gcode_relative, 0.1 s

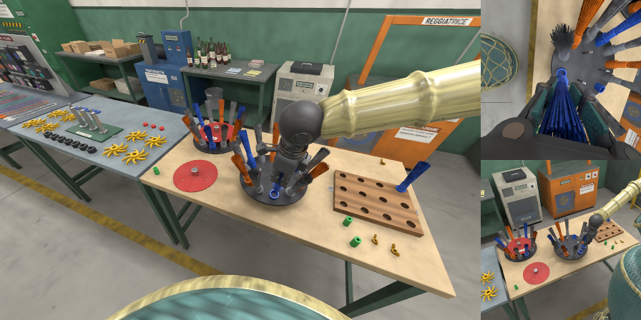R 522 5 232, 29 4 -96, 93 -25 27, 26. Base. Camera 131 23 627, 72 21 -67, 28 -96 0

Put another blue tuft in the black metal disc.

G91 G1 X3.3 Y1.7 Z-12.8 A0.3 B-0.3 C0.1 S0.0
